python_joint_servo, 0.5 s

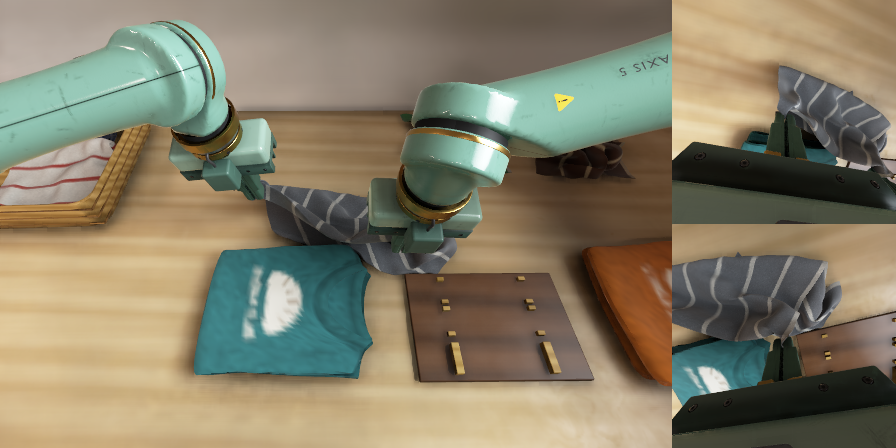R joints 119 29 -110 126 -121 84 -106, 431 -88 862, 17 3 -99, -2 -100 -4, 2. L joints 90 38 -76 114 108 -108 109, 514 120 876, 20 -13 -97, 0 -99 13, 2. Torso joints 214. Base. Head 0 54. Camera 196 0 1236, 58 0 -81, 0 -100 0
right.servo_j([2.075, 0.512, -1.924, 2.196, -2.117, 1.475, -1.851])
right.gripper.move(0.002)
left.servo_j([1.576, 0.663, -1.326, 1.987, 1.876, -1.885, 1.894])
left.gripper.move(0.002)
torso.move(0.214)
base.move(0.000, 0.000, 0.000)
head.move(0.000, 0.949)

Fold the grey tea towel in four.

right.servo_j([2.182, 0.627, -1.864, 2.212, -2.157, 1.459, -1.841])
right.gripper.move(0.000)
left.servo_j([1.684, 0.724, -1.308, 2.146, 1.874, -1.915, 2.012])
left.gripper.move(0.005)
